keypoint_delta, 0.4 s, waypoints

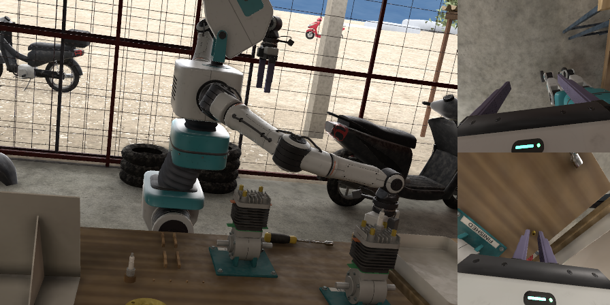R 501 608 1330, 0 100 0, 68 0 73, 22. L 174 221 2080, 0 100 0, 18 0 -98, 128. Base. Camera 638, 3 24 97, 99 -14 0

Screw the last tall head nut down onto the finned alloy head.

R500513500504499496495499503 L500500500 B500500500
